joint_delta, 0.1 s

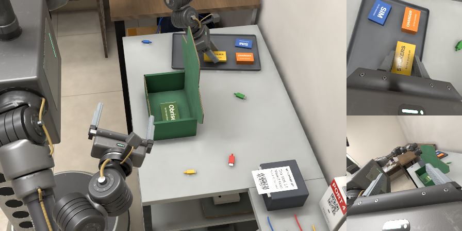R joints 20 56 44 139 -61 47 -58, 323 -284 371, 22 97 -7, 93 -23 -27, 110. L joints 84 37 -92 91 -56 -28 -55, 685 242 34, 57 -10 -81, -18 -98 0, 49. Torso joints 735. Base. Camera 326 -899 1120, 11 62 -78, 99 -16 1

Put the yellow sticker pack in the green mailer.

R501500501500500500501500 L544520516543450536511497 B500500500
